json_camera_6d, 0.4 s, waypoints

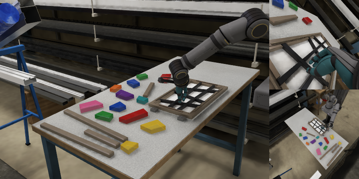R 211 46 1245, 3 91 42, 43 -39 81, 12, tips 13 25 105, 18 48 106, 3 49 105. Base. Camera 575, -4 -92 -39
{"arm": {"position": [0.211, 0.046, 1.245], "rotation": [-0.901, -0.162, 0.403, 0.433, -0.392, 0.811], "gripper": 0.012, "thumb": [0.013, 0.025, 0.105], "index": [0.018, 0.048, 0.106], "middle": [0.003, 0.049, 0.105]}, "base": [0.000, 0.000, 0.000]}

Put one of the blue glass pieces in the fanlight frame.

{"arm": {"position": [0.179, 0.046, 1.193], "rotation": [-0.994, -0.019, 0.109, 0.107, -0.414, 0.904], "gripper": 0.048, "thumb": [0.013, 0.006, 0.105], "index": [0.018, 0.070, 0.105], "middle": [0.003, 0.070, 0.105]}, "base": [0.000, 0.000, 0.000]}
